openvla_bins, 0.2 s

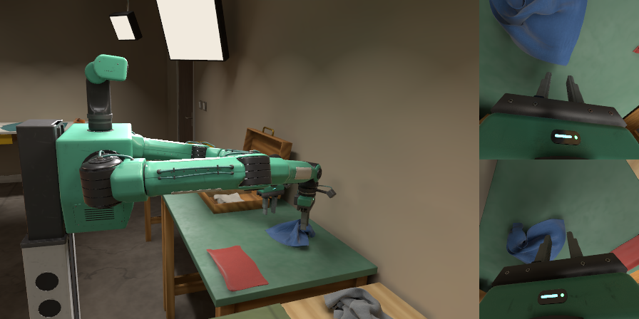R 246 247 1344, -4 97 23, -36 20 -91, 32. L 126 218 1506, -4 97 23, -86 9 -51, 32. Base. Camera 648, 3 -97 -24

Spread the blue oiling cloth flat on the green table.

130 138 131 128 128 128 75 132 132 119 127 151 134 73 128 128 128
